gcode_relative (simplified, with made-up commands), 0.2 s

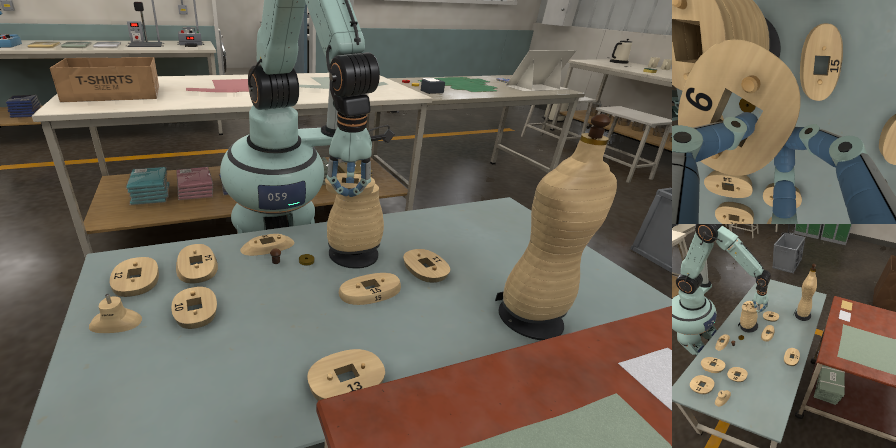R 394 87 257, -12 5 -99, 91 -40 -13, 16, tips 0 -33 146, 6 4 145, -6 4 144. Base. Camera 1165 -206 635, -82 28 -49, 31 95 3

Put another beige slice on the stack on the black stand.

G91 G1 X-31.6 Y29.8 Z5.8 A0.3 B0.1 C11.8 S0.7
